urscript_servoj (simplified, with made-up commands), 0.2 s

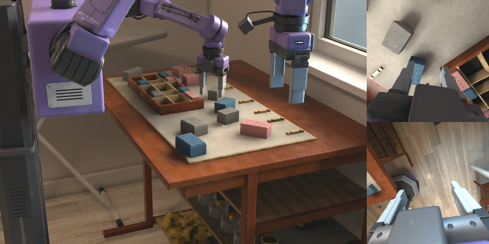R joints 151 0 -42 83 46 -90 -17, 476 -488 318, 0 0 -100, 0 -100 0, 94. L joints 94 47 77 101 -59 -96 -47, 506 188 86, -1 0 -100, -77 64 0, 56. Torso joints 685. Base. Camera 45 -1490 679, 20 91 -37, 98 -21 -1
right: servoj([2.6355, 0.0042, -0.7363, 1.4455, 0.7995, -1.5696, -0.2974])
right: rq_move(0)
left: servoj([1.6460, 0.8158, 1.3526, 1.7628, -1.0322, -1.6830, -0.8133])
left: rq_move(103)
set_torso([0.685])
set_base([0.000, 0.000, 0.0000])

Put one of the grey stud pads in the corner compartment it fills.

right: servoj([2.6376, 0.0041, -0.7365, 1.4445, 0.8002, -1.5744, -0.2952])
left: servoj([1.6056, 0.6170, 1.4011, 1.6117, -1.0302, -1.6960, -1.0961])
set_torso([0.684])
set_base([0.000, 0.000, -0.0003])
